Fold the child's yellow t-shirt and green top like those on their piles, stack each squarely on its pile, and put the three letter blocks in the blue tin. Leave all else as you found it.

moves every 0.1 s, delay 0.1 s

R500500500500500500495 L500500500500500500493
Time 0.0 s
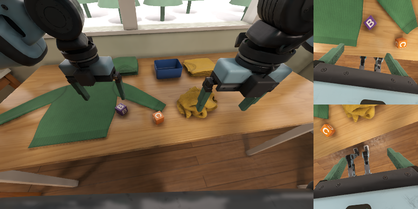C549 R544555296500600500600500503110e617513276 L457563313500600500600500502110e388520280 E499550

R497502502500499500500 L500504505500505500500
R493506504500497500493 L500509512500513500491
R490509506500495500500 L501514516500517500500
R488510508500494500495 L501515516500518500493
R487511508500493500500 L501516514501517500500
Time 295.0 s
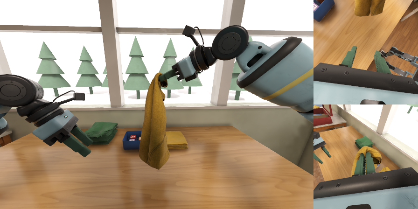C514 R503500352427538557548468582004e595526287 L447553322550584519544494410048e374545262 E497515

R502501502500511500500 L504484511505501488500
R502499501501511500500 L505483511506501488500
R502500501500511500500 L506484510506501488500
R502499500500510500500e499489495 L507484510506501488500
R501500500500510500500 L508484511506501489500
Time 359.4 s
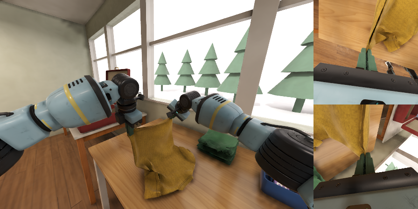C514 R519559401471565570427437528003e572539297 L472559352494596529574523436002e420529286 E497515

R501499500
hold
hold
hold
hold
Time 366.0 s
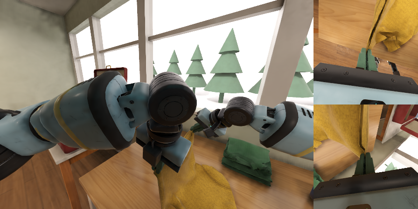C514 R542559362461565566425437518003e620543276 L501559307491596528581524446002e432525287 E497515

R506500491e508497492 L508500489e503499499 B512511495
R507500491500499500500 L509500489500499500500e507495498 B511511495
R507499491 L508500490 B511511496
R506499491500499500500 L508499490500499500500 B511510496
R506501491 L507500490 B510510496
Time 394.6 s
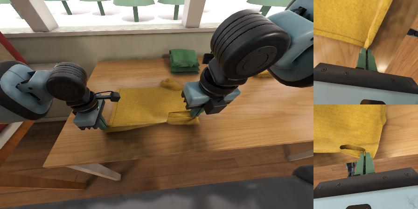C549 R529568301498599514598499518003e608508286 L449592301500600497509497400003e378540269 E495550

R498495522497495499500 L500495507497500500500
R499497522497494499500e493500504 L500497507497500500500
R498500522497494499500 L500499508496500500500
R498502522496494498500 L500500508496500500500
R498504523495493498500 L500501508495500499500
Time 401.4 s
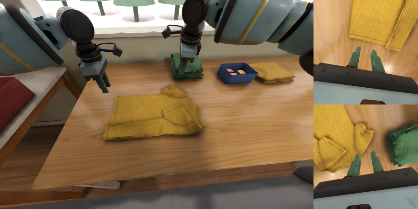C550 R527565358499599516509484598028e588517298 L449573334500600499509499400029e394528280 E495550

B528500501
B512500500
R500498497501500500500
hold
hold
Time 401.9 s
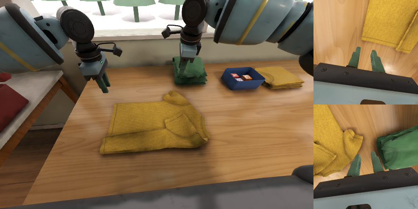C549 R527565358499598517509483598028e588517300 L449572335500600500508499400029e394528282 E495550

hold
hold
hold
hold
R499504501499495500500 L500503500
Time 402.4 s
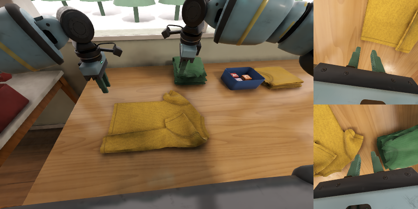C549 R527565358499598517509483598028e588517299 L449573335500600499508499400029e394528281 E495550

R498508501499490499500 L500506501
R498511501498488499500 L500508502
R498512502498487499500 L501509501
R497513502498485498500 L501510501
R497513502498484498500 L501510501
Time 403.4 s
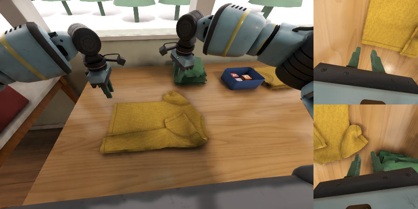C549 R524579360497600507454492588028e582525302 L449583336500600499508499400029e394533282 E495550

R497514501498483498500 L500511501
R498514502498483498500 L501511502
R498514502498484499500 L501510502
R498513502498485499500 L500509502501500501500
R498511502498486499500 L500509501
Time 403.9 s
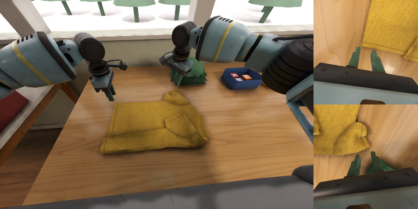C549 R523586361498600502428497570028e578530304 L449588337500600500508500400029e394536282 E495550

R497510501498487499500 L501508501
R498509501499489499500 L500507501
R500505501500494499500
R500502500 L500501500
hold
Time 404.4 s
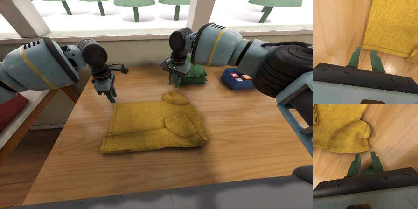C549 R522590361500600500418500558028e576532305 L450591337500600500508500400029e395538283 E495550

hold
R498506499499499500500 L500505500
R497513497499498500500 L500511499e500502500
R496517496500498500500 L500515499e500504500
R496517496501498500500 L500515500500500499500e500506500
R496517496500498500500 L500515500
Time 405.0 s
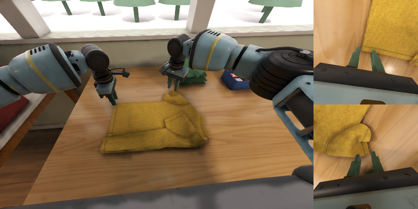C549 R520597360500600500416500555028e575536305 L450597337500600500508500400029e395540283 E495550

R496514497500498500500 L500512500
R497508498 L500507499
hold
L500500500
hold
hold
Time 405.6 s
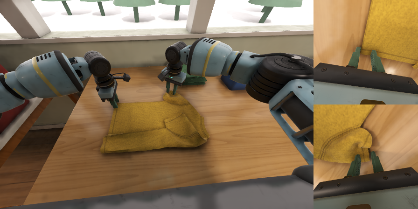C549 R519601359500600500415500553028e575538305 L450601337501600500508500400029e394542282 E495550

R501501501 L500501500
R501503500 L500503500
R500504500 L500504500
R500503500 L500503500
R500503500 L500503500
R500503500500500500490 L500503500500500500490
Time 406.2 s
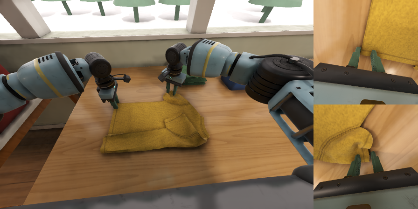C549 R519602359500600500415500553028e575539305 L450602337501600500508500400029e394543282 E495550

R501502499 L500504498
R503502498500500500485 L500504496500500500485
R504503498 L500504496
R503503498500500500495 L500504496499500500495
R504503498499500500495 L500504495499500500495
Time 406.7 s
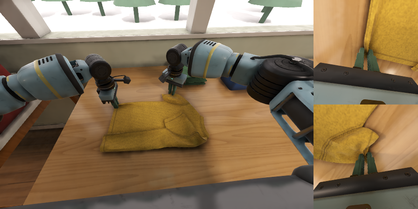C549 R521603358500600500415500553004e577539305 L450603336501600500509500400005e394543282 E495550

R504503498 L500504495
hold
hold
R501504500500500499490 L500504499
hold
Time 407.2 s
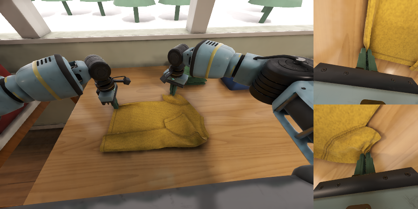C549 R522602358500600499415500553004e578539305 L450603334501600500509500400003e393543282 E495550

hold
R502495500500502500500 L500501499
R504487499500505500500 L500497498
R504481498500506500500 L500494498
R503481497500507500500 L500492498
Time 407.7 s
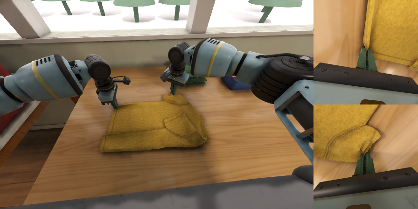C549 R523599357500600500418500557003e579537304 L450602334501600500509500400003e393543281 E495550

R503481498500508500500 L500492497500500501500
R503481497500508500500 L500493497
R503481495500508500500 L501493497
R503481492500510500500 L501492496501500500500
R503481489501511500500 L501492495
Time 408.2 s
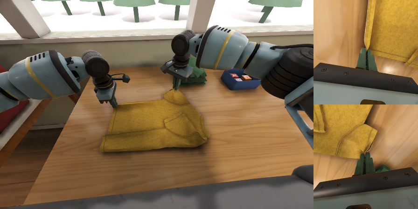C549 R524588355500600500427500569003e583532303 L450598332500600500509500400003e392541281 E495550

R503481487501512500500e513486495 L500493494501500500500
R502480485502513500500e513486495 L501493494502500500500
R502482483502514500500e513488494 L501493494502500500500
R502484483502514501500e513488494 L501493493502500500500
R503488482501514501500 L501496492502500500500
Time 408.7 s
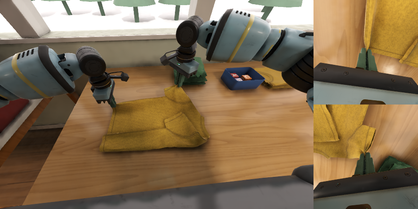C549 R526578347500600504446497584003e590524300 L451593329500600503509503400003e389539279 E495550

R503488481502514501500 L501495493503500500500
R502491479502514501500 L501497492503500500500
R501492478503514501500 L501497491503500501500
R502492477503515502500 L502497490503500501500
R502493475503516502500 L502497490504500500500
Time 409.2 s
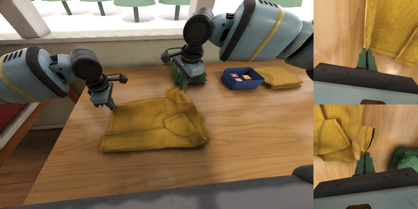C549 R527573337500600509468492594003e597522297 L451592325499600508508508401003e387538277 E495550

R502496475503515502500e512492492 L501498490504500500500
R501498485502509501500 L500499493
R500499495 L500500498501500500500
hold
hold
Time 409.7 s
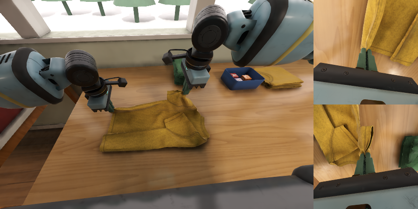C549 R528570327499599514488486598003e601519294 L452590321499599514508514401003e385538275 E495550

hold
hold
hold
R500501499500501500500
R500501492501504501500 L500500498502500500500
R501501484502508501500 L501500495503500501500
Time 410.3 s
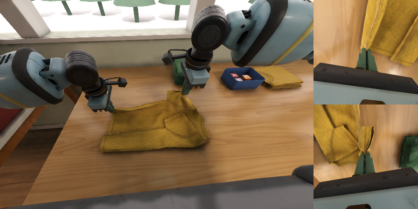C549 R528571326499599514491486599003e602519294 L452591320499599515508515401003e384538275 E495550

R502502480502510501500 L501500494504500501500
R502504480502510501500 L501501495504500500500e495498496
R501506482502509500500 L500502495504500500500e497497497
R501506483501509500500 L500501495505500501500
R501507483501509500500 L500501495505500500500
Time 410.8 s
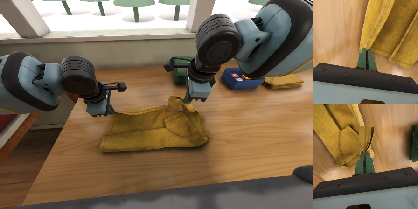C549 R528573316501598518509482598003e605518292 L452591317498597523508523403003e383537273 E495550

R501508483502509500500 L501501495505500500500
R501509484502508500500e500496499 L501502495505500501500
R501509485501508500500e499497500 L501503495505500501500
R500510486501508500500 L500504495505500500500
R500513486501508499500 L500505495506500501500
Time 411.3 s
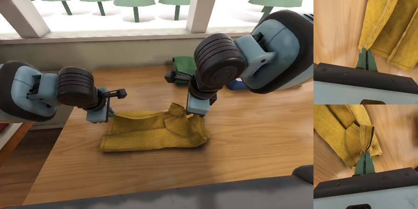C549 R529577308504598521523479595003e605518292 L452592315497595531508531405003e381537272 E495550

R501515486501509499500 L500505496506500501500
R501517487501508499500 L500505496506500501500
R501518488501507499500 L500506496506500500500
R500517490501507499500 L500507496506500500500
R500516491501506499500 L500506497505500501500
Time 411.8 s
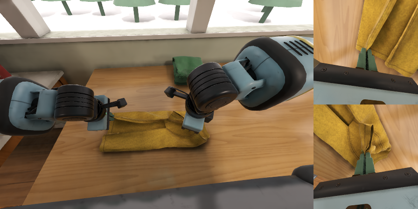C549 R529587300509597522537476590003e601521295 L452596312496590543508543410003e379540270 E495550

R501515492502505499500 L501505498504500501500
R501514493502504499500 L501505498503500500500
R501514494501504499500 L500506498503500500500
R500513495501504500500e494503503 L500506498503500500500
R500511496501503500500 L500505498502500500500
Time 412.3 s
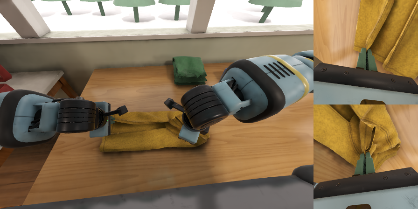C549 R530595297512596524544473585003e597525297 L452599311496587549508549413003e379543270 E495550

R500507498
hold
R500500500
hold
R500500500501500500510 L500500500501500500507
R500500500501500500506
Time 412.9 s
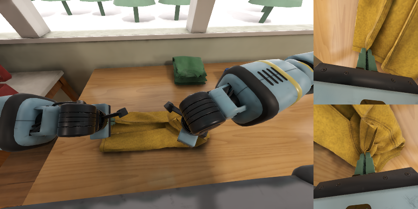C549 R530597296513596524545473585004e597525298 L452599311496587549508550414003e379543270 E495550

R500499500500500500506 L500500500500500500509
R500499499 L500500499
R500499499 L500499498
R499499497499500500500 L500499496499500500500
R497499495497500501500 L501499493497500500500
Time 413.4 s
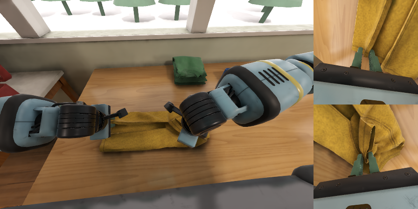C549 R530596296513596524545473585016e596525298 L452599310496587550507550414018e379543270 E495550

R495500493495500503500 L501500490496500500500
R495500492494500503503 L501499489494500500500
R496500492494500503500 L501499490493500499500
R497498494494500504505 L501498491492500499505
R499492497494498503500 L500493492489500499500
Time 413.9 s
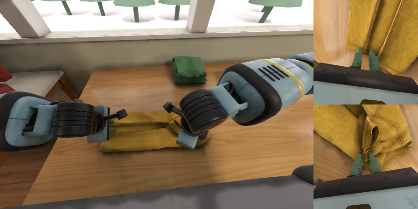C549 R527596292508599515546483587022e599527297 L453598305496591541508541409018e379542270 E495550

R500486499494496503504 L500486494487500499508
R502479500494495503500 L500480496486500499500e501483502
R504475501495494502500 L500475496487500499500
R507475502496492501500 L501475497489500499500
R509477505497491501500 L501477500491500499500
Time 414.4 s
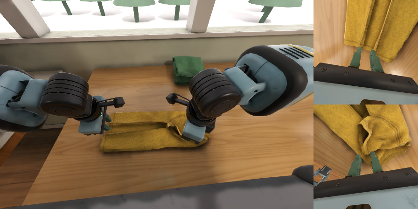C549 R528585292502600505539494592025e605523293 L453588302498598518508518402026e380534271 E495550

R514479508498491501500 L501479502493500499500
R518479511498490501503e520492485 L500479504494500499500
R523479514498488500500 L500478506494500500500
R526479516499487500500 L500478508495500500503
R530479519499487500500 L501479510496500500500
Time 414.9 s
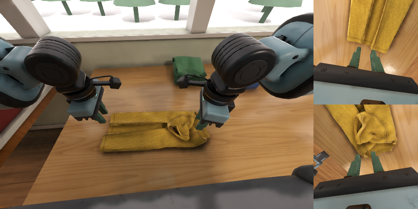C549 R538574298500600501519499598028e616521285 L453577304499600505508505401027e383530273 E495550

R533479521499486500500 L501479511497500500500
R536480523500484500500 L501479513498500500500
R536481523500484500500 L501481513
R523488515500490500500 L501489508499500500500
R507496505 L500496503
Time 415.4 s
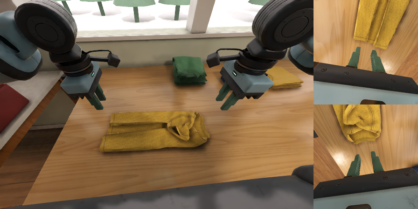C549 R555564308500600500494500600028e625522277 L454566310500600501508501400029e386526275 E495550

hold
hold
hold
hold
B498498500
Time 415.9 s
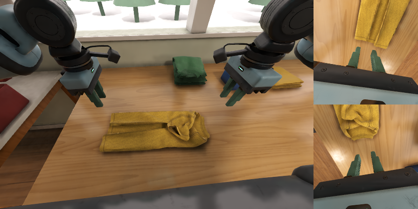C549 R557563309500600500491500600028e626523276 L454565311499600500508500400029e387526275 E495550

B493492500
B487484500
B481477499
B477472499
B476470499
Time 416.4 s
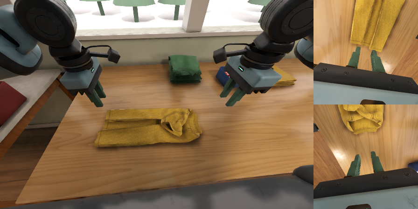C549 R557563309500600500491500600028e626523276 L454565311500600500508500400029e387526275 E495550

B478472500
B482477500
R499500501 B487483500
B493491499
hold
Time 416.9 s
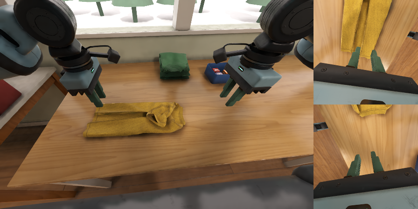C549 R557563310499600500491499600028e625523276 L453565311499600501508501400029e386526276 E495550

hold
hold
hold
hold
hold
